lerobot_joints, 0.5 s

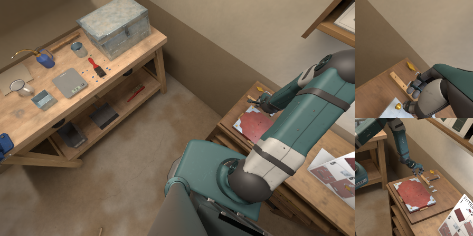R joints 13 53 117 -29 0, 570 -101 97, 5 -1 -100, 97 -23 5, 15, tips 15 32 124, 24 62 125, 6 63 125. Torso joints 821. Camera -9 196 907, 33 15 -93, 41 -91 0
{"j1.pos": 12.9, "j2.pos": 52.7, "j3.pos": 116.6, "j4.pos": -29.4, "j5.pos": 0.3, "grip.pos": 16, "thumb_x.pos": 15.4, "thumb_y.pos": 31.9, "thumb_z.pos": 123.8, "index_x.pos": 23.7, "index_y.pos": 61.9, "index_z.pos": 125.4, "middle_x.pos": 6.2, "middle_y.pos": 62.5, "middle_z.pos": 125.1, "t1.pos": 821.3}

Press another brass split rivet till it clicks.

{"j1.pos": 12.3, "j2.pos": 56.4, "j3.pos": 114.0, "j4.pos": -30.3, "j5.pos": 0.0, "grip.pos": 16, "thumb_x.pos": 15.3, "thumb_y.pos": 31.8, "thumb_z.pos": 123.8, "index_x.pos": 23.6, "index_y.pos": 62.0, "index_z.pos": 125.4, "middle_x.pos": 6.2, "middle_y.pos": 62.6, "middle_z.pos": 125.0, "t1.pos": 821.3}
